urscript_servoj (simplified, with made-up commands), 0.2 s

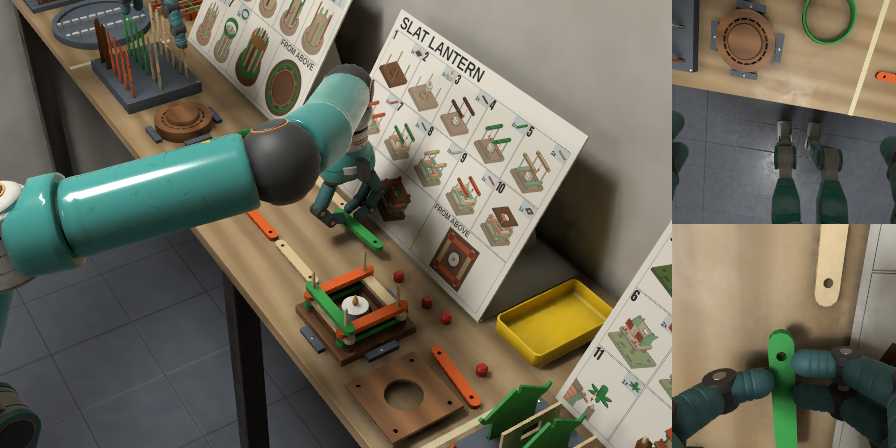R joints 122 59 -100 77 106 -73 42, 614 -216 27, 0 0 -100, 100 -3 0, 10, tips 0 -15 130, 12 13 131, -12 12 131. L joints 136 61 -75 91 -67 104 -27, 509 129 263, 0 0 -100, 0 -100 0, 126, tips 0 75 145, 12 -74 147, -12 -74 147. Torso joints 362. Base. Camera -110 -1078 953, 49 60 -64, 77 -63 0
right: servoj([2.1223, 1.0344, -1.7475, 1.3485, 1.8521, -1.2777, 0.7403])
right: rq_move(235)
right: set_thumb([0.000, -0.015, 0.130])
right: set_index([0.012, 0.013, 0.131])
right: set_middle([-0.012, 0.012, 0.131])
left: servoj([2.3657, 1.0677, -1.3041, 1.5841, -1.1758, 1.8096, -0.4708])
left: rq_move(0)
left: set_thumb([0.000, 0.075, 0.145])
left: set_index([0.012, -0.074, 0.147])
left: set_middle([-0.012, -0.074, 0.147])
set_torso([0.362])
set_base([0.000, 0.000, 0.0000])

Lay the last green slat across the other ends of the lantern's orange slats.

right: servoj([2.1906, 1.1283, -1.7620, 1.4085, 1.8823, -1.3262, 0.7337])
right: rq_move(255)
right: set_thumb([0.000, -0.011, 0.127])
right: set_index([0.012, 0.009, 0.129])
right: set_middle([-0.012, 0.009, 0.129])
left: servoj([2.3703, 1.0662, -1.3029, 1.5823, -1.1747, 1.8130, -0.4690])
set_torso([0.360])
